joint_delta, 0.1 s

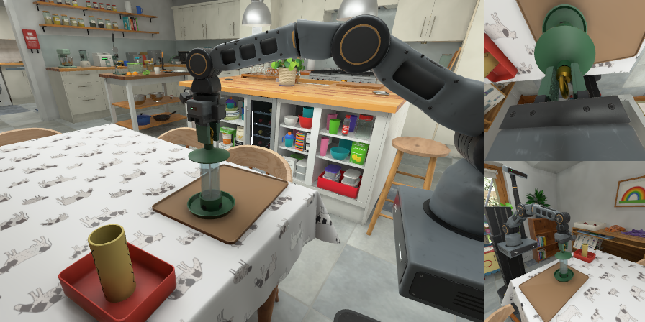R joints -5 52 51 0 77 -168, 664 57 228, 0 0 -100, -12 -99 0, 24. Torso joints 500. Camera 290 600 444, 41 -82 -40, -89 -45 1

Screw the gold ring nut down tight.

R500500500499499615490
